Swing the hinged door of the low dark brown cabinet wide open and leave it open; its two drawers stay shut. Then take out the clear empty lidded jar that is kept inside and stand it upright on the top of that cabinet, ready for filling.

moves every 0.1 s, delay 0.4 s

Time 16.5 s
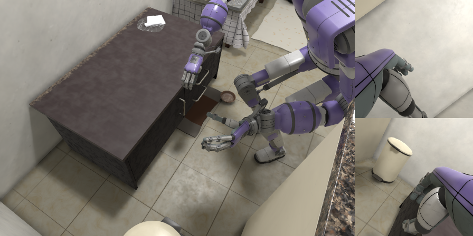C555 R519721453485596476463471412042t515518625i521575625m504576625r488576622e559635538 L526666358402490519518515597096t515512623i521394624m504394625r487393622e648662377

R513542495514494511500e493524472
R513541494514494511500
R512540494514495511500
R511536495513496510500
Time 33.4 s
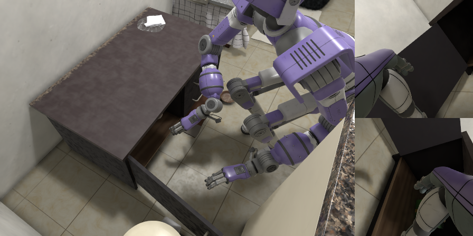C555 R506772428455582536432494427096t515488623i521606624m504606625r487607621e540695494 L545757348449584481582554520096t515512623i521394624m504394625r488393621e649691380

hold
hold
hold
hold
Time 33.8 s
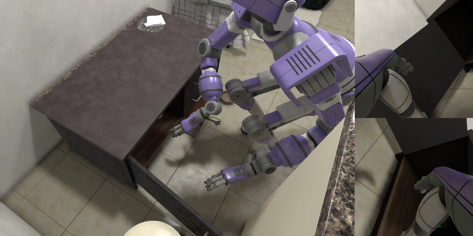C555 R506775428455581536432494427096t515488623i521606624m504606625r487607621e540697494 L545760348449584481582554520096t515512623i521394624m504394625r488393621e648693380

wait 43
R498501503502501501500
R494502506503502503500
R489503511505504505500
R484504516507507506500
R479506520509509508500
R475507524511509509500
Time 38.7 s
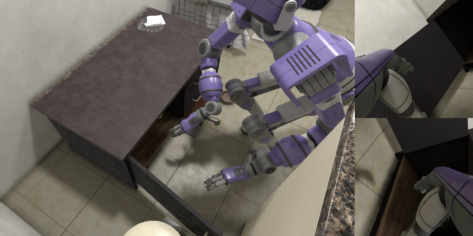C555 R505776430453580538431494428096t515488623i521606624m504606625r487607621e540697493 L545761348449584481582554520096t515512623i521394624m504394625r488393621e648693380

R475507525512509509500e499503482
R474507526512510510500e499503478
R474507524511510510500e501504474
R475508524511510509500
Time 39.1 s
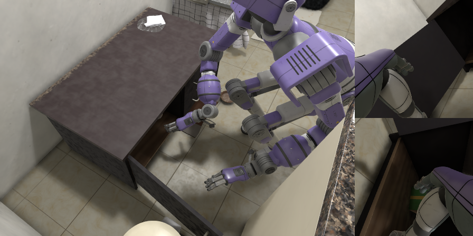C555 R496778439451568554423495436096t515488623i521606624m504606625r487607621e541699489 L545761348449584481582554520096t515512623i521394624m504394625r488393621e648693380

R477507522510509508500
R481506518509507507500
R487504513506505505500
R492502508504503503500
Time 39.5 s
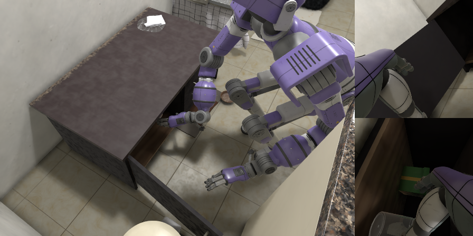C555 R485780450451550572415493447096t515488623i521606624m504606625r487607621e542700477 L545761348449584481582554520096t515512623i521394624m504394625r488393621e648693380

R496501504
hold
hold
hold
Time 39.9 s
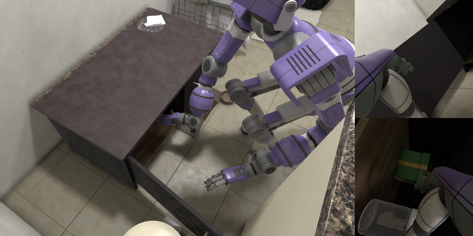C555 R479782457454539580412491454096t515488623i521606624m504606625r487607621e544701465 L545761348449584481582554520096t515512623i521394624m504394625r488393621e648693380

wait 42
R497501503501500499500
R494502508503499498500
R491503513504498497500
R489503517505498496500
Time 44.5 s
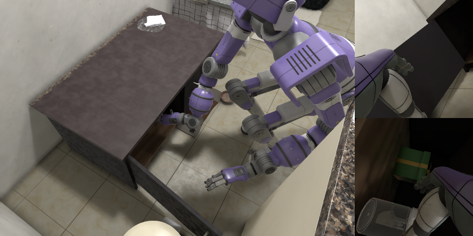C555 R478782457454539580412491454096t515488623i521606624m504606625r487607621e544701465 L545761348449584481582554520096t515512623i521394624m504394625r488393621e648693380

R488503519504498497500
R487503519503499498500
R488503519
R491503516t500508502i500498501m500496501r500497500
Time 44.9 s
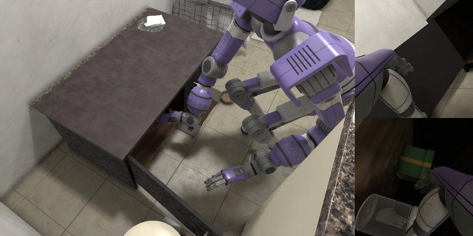C555 R475783462454536581413498451096t515488623i521606624m504606625r487607621e543700466 L545761348449584481582554520096t515512623i521394624m504394625r488393621e648693380

R493502514t500510501i500495501m500494500r500495500
R494501511r500495500
R496501508t500506500i500496500m500495500r500495500
R498501504t500506500m500494500r500495500e499500500
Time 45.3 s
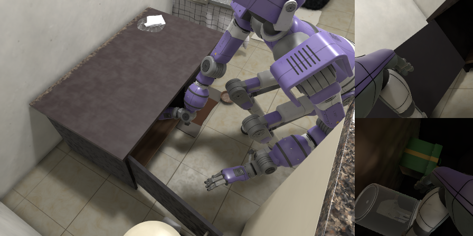C555 R470784470454534582413501451096t515489623i521606624m504605625r487606622e543700465 L545761348449584481582554520096t515512623i521394624m504394625r488393621e648693380

Rt500502500i500507498r500495500e499500502
Rm500495500r500495500
R500500500t500506501i500505499m500499500r500499500
Rt500515501i500497501m500497500r500498500
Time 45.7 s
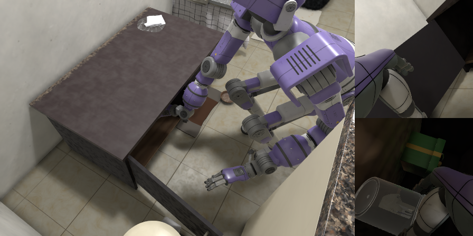C555 R468784473454534582413501451084t515498624i521597627m504598625r488599622e543700464 L545761348449584481582554520096t515512623i521394624m504394625r488393621e648693380

R501500499t501524500i500490502m500495500r500497501
R502499498t501524499i500490502m500493500
R503497495t501522499i500492501m500490500r500494501
R504496493r501494501
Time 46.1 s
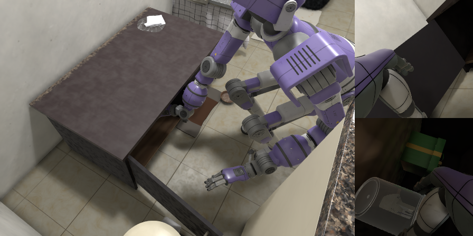C555 R468784474454534582413501451084t515500624i521602626m504597625r487598621e542700464 L545761348449584481582554520096t515512623i521394624m504394625r488393621e648693380

R505495491t499520499
R505495491t498520499
R504495493
R503497495
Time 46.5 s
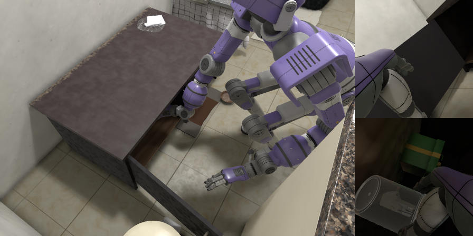C555 R469783471454534582413501451079t517503624i521598626m504597625r487599621e541700469 L545761348449584481582554520096t515512623i521394624m504394625r488393621e648693380

hold
hold
hold
R503499496t497521499
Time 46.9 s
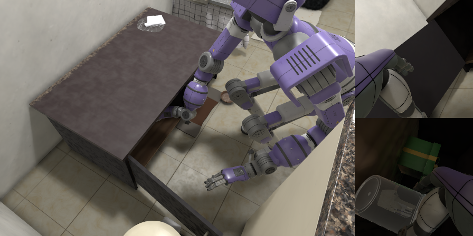C555 R471781468454535582413501451079t516503624i521598626m504597625r487599622e540700472 L545761348449584481582554520096t515512623i521394624m504394625r488393621e648693380

R507497491
R513496485501500499500
R518495479501501499500
R523493472
R526492467500501499500
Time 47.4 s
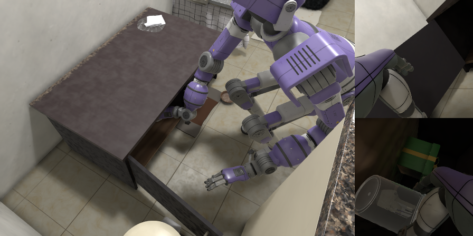C555 R472781467454534582413501451079t516503624i521598626m504597625r487599622e540700473 L545761348449584481582554520096t515512623i521394624m504394625r488393621e648693380

R527492466501502499500
R527492467
R529491465500502500500
R528491466500501499500e508501480
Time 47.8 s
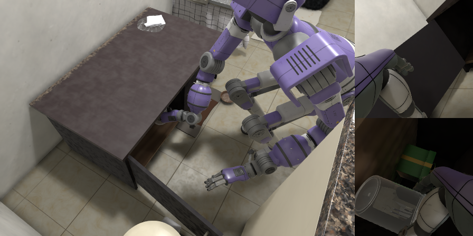C555 R481779457455535582413502451079t515503624i521597626m504597625r487599622e543701471 L545761348449584481582554520096t515512623i521394624m504394625r488393621e648693380

R527489467
R525485468501498499500
R525479468501494499500
R521472471500490500500
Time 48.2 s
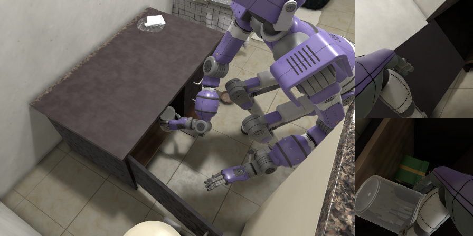C555 R493775442458535584411503454079t515503624i521597626m504597625r487599622e547702463 L545761348449584481582554520096t515512623i521394624m504394625r488393621e648693380

R518464473500486500500t497520499m501490500
R515459477501484500500
R510455483501483500500e489498525
R506452487500483501500e493499530
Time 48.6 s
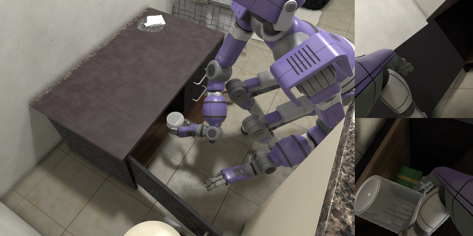C555 R504767428453535581415505448079t515503624i521597626m504597625r487599622e548702463 L545761348449584481582554520096t515512623i521394624m504394625r488393621e648693380

R502449491500483501500e495498532
R498447494501483501500e490494530
R496446495501482501500e481488526
R496446496500483501500e476484523
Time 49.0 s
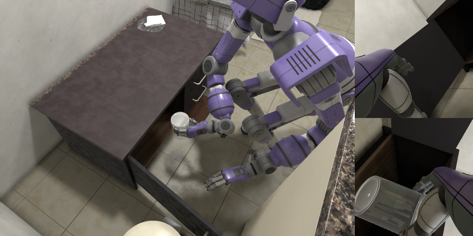C555 R509749419435535567430505429079t514503624i521597626m505597625r488599622e544702473 L545761348449584481582554520096t515512623i521394624m504394625r488393621e648693380

R496448497500484501500e476482519
R493449498501486501500e477481516
R488449501500491501500t500521499e478481512
R482453504500496500500e480482508
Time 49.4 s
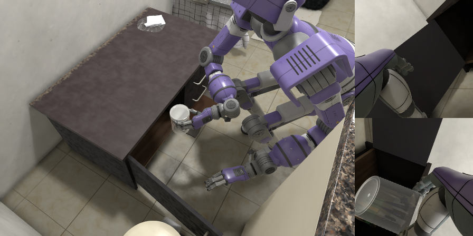C555 R508726415419535548451505413079t514503624i521597626m505597625r488599622e537697485 L545761348449584481582554520096t515512623i521394624m504394625r488393621e648693380

R474463509500501500500e482483507
R467471514500505500500e484483509
R461481518500507501500e488483514
R457489521500507501500e491483521
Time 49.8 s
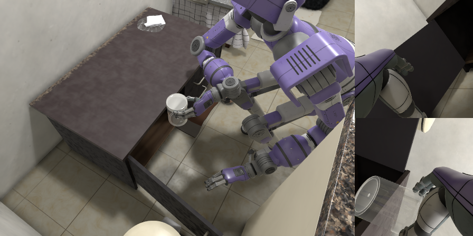C555 R504704414412535533466504406079t514503624i521597626m505597625r488599622e528689491 L545761348449584481582554520096t515512623i521394624m504394625r488393621e648693380

R454497524500506501500e493481524
R455503524500505500500
R455506523500504500500
R458508522500503500500
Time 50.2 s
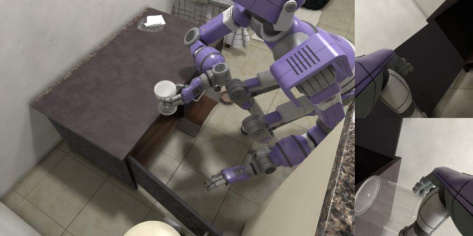C555 R489693421415535539460505408079t515503624i521597626m505597625r488599622e522681497 L545761348449584481582554520096t515512623i521394624m504394625r488393621e648693380

R465510519500503500500
R471513517
R480516511
R488516507e501498505
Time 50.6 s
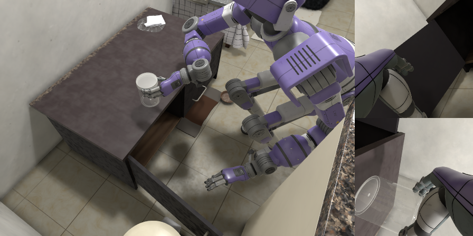C555 R470695431418534545453505412079t515503624i521597626m505597625r488599622e521675506 L545761348449584481582554520096t515512623i521394624m504394625r488393621e648693380

R495513503
R498509501i499493501
R500506500
R501504500
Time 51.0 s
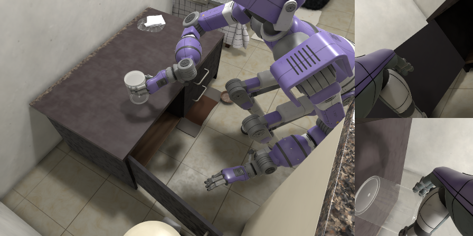C555 R459700437419535547451505413079t515503624i521597626m505597625r488599622e522674509 L545761348449584481582554520096t515512623i521394624m504394625r488393621e648693380

hold
hold
hold
R500501500
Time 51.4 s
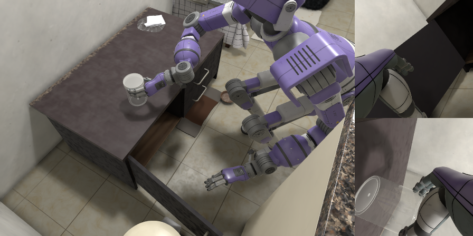C555 R458704438419534547452505413079t515503624i521597626m505597625r488599622e522674509 L545761348449584481582554520096t515512623i521394624m504394625r488393621e648693380

R500502500
R500503500
R500503500t500516500i499495501m500493500r501496501
Rt500505500i500498500m500498500r500499500
Rt501500500i500501500m500501500r500501500
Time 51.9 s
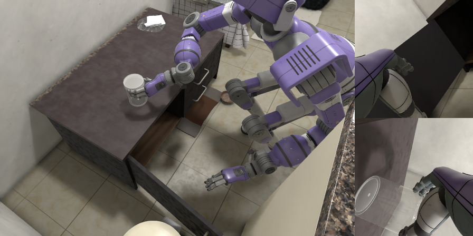C555 R458705438419534547452505413079t514503624i521597626m504597625r487599622e522675509 L545761348449584481582554520096t515512623i521394624m504394625r488393621e648693380

Rt501499500i501502500r500502500
Rt501499500i501502500m501502500r500502500
Rt500499500i500502500m501502500r500503500
Rt500494500i500504499m501506500r500505500
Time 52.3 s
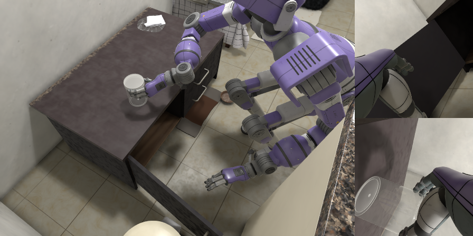C555 R458705438419534547452504413081t514501624i520598626m504597625r487600621e522675509 L545761348449584481582554520096t515512623i521394624m504394625r488393621e648693380

Rt501486498i500504498m500508500r500505500
Rt501488499i500504499m500506501
Rt501493499m499503500
Rt500499500
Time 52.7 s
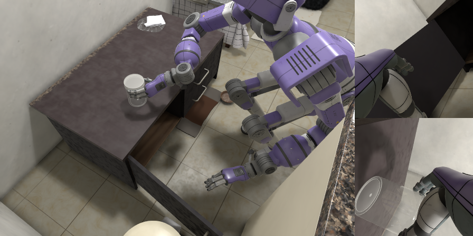C555 R458705438419534547452505413088t514498624i521601626m505601625r487604622e522675509 L545761348449584481582554520096t515512623i521394624m504394625r488393621e648693380

Ri500503499
hold
hold
hold
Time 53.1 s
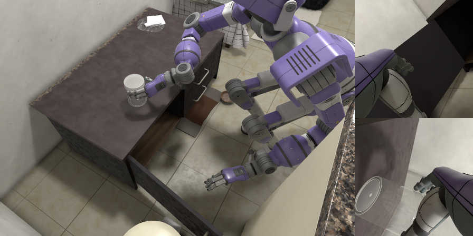C555 R458705438419534547452505413096t515487623i521604625m504607625r487607622e522675509 L545761348449584481582554520096t515512623i521394624m504394625r488393621e648693380

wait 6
R503499498
R507497496
R514493492
R520490488
R527484484
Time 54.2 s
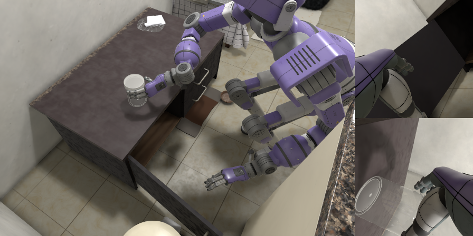C555 R458705438419534547452505413096t515487623i521606624m504607625r487607622e522675509 L545761348449584481582554520096t515512623i521394624m504394625r488393621e648693380

R532479481
R534477480e494506478
R534477480
R525482485500501500500
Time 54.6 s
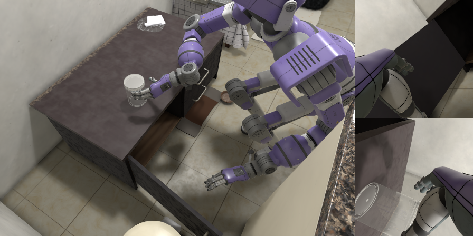C555 R467701433419535547452505412096t515487623i521606624m504607625r487607622e522677505 L545761348449584481582554520096t515512623i521394624m504394625r488393621e648693380

R516488490
R508494495
hold
hold
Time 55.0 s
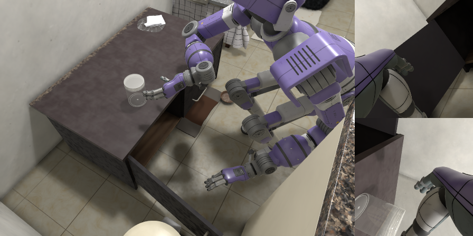C555 R480692425419535547452505413096t515487623i521606624m504607625r487607622e520680496 L545761348449584481582554520096t515512623i521394624m504394625r488393621e648693380

hold
hold
hold
hold
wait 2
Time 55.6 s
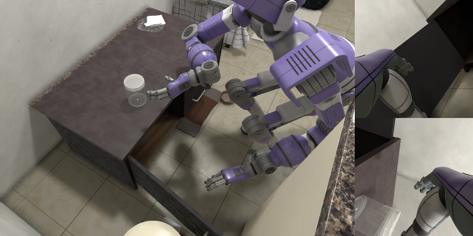C555 R482690424419535547451505413096t515487623i521606624m504607625r487607622e520681494 L545761348449584481582554520096t515512623i521394624m504394625r488393621e648693380

hold
hold
hold
hold
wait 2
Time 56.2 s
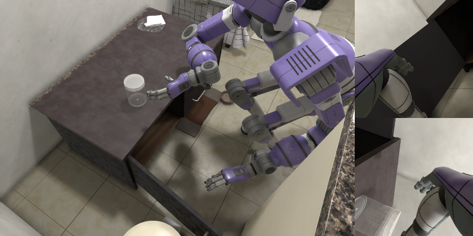C555 R482690424419535547451505413096t515487623i521606624m504607625r487607622e520681494 L545761348449584481582554520096t515512623i521394624m504394625r488393621e648693380

hold
hold
hold
hold
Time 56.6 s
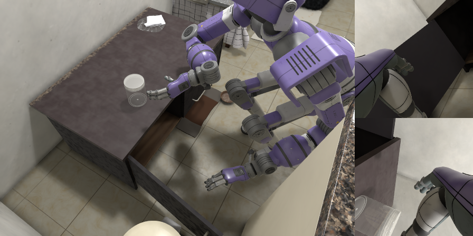C555 R482690424419535547451505413096t515487623i521606624m504607625r487607622e520681494 L545761348449584481582554520096t515512623i521394624m504394625r488393621e648693380

done
